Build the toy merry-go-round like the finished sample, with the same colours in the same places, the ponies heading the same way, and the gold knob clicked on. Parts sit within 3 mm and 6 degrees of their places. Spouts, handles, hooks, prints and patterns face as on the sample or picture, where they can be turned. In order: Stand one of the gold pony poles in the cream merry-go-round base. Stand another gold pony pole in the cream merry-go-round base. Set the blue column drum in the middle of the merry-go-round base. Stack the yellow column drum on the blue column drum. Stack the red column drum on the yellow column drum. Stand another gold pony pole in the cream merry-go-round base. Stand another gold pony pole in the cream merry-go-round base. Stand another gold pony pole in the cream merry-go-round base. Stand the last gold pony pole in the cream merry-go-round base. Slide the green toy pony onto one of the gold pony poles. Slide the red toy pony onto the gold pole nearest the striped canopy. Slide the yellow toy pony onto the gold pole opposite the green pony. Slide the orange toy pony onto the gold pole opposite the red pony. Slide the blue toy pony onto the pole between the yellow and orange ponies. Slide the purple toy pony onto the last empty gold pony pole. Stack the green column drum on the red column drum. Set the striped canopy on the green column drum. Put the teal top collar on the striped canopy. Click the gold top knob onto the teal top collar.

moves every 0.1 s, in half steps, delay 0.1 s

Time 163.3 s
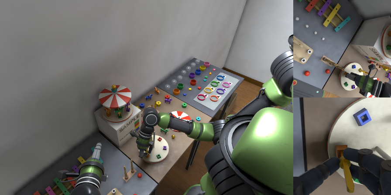C544 R499717370508599507550490586003t500489644i512510646m488509645e588678373 L457649316479581555515448584126t500575645i512426647m488426647e520679281

Rt500501500i500501500m500500501
Rt500499500i500502500m500502500
Rt500497500i500503500m500503500
Rt500496500i500504500m500504500
Rt500494500i500506500m500506500
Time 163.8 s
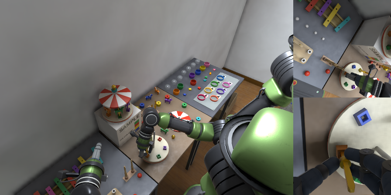C544 R499717370508599507550490586006t500488644i512512646m488511646e588678372 L457649316479581555515448584126t500575645i512426647m488426647e520679281

Rt500495501i500505501m500506501
Rt500496501
hold
Ri500501500m500501500
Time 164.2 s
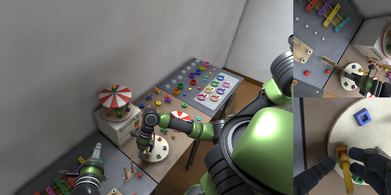C544 R499717370508599507550490586018t500482645i512517646m488517647e588678372 L457649316479581555515448584126t500575645i512426647m488426647e520679281

Rt500499500
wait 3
R503472500
R503444500
R503406498
R506382498
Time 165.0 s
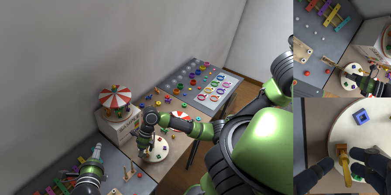C544 R499713370508599507550490586020t500481645i512518646m488518647e587677373 L457649316479581555515448584126t500575645i512426647m488426647e520679281

R510360500500504503500
R514348505496508505500
R516348518491522515500
R516358533484536522500
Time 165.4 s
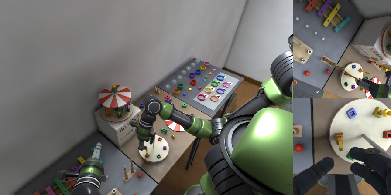C544 R500694370506600506552491585020t500481645i512518646m488518647e583676373 L457649316479581555515448584126t500575645i512426647m488426647e520679281

R513388553478546527500 L503498500
R511420573474552528500
R506464599466556529500
R503498622461560525500
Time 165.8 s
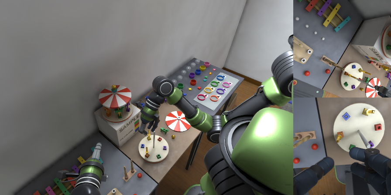C544 R501675377494600496569507572020t500481645i512518646m488518647e582675377 L457649316479581555515448584126t500575645i512426647m488426647e520679281

R501528641458562520500
R499546652457560513500t500495500i500505500m500505500
R500558657458558505500t500490500i500510500m500510500
R501562658460556498500
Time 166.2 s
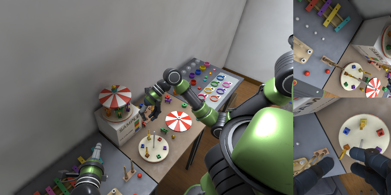C544 R501677397478595479586529542021t500480645i512518646m488519647e591678384 L457649316479581555515448584126t500575645i512426647m488426647e520679281

R503562657463556491500
R506560658465554484500
R507558659467554477500
R508554661469554473500
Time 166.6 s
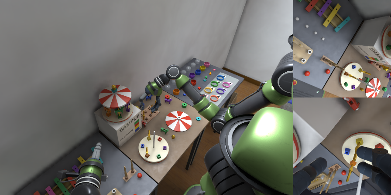C544 R501686421473590466595531508039t500471645i512527646m488528647e593677391 L456649316479581555515448584126t500575645i512426647m488426647e520679281

R507554659471556469500
R506552658474556467500
R500554647480552468500
R492556633486544473500
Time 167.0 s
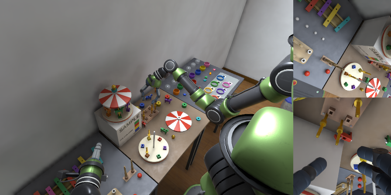C544 R502696449476587457595512471040t500471645i512528646m488528647e587669407 L457649317479581555515448584126t500575645i512426647m488426647e520679281

R481560609492528481500
R470564582
R457572546
R451574518
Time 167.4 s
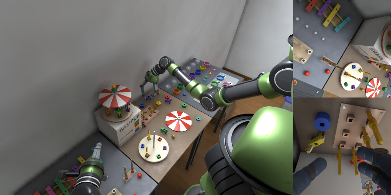C544 R499705465478587455590500457040t500471645i512528646m488528647e582662416 L457649317479581554515448584126t500575645i512426647m488426647e520679281

R453570498
R464556490
R480538490
hold
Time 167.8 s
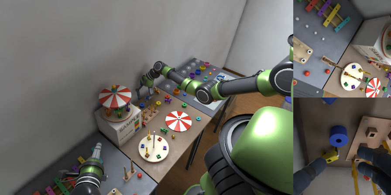C544 R492716467479587456590500456040t500471645i512528646m488528647e576656420 L457649317479581554515448584126t500575645i512426647m488426647e520679281

hold
R500500497
hold
hold
hold
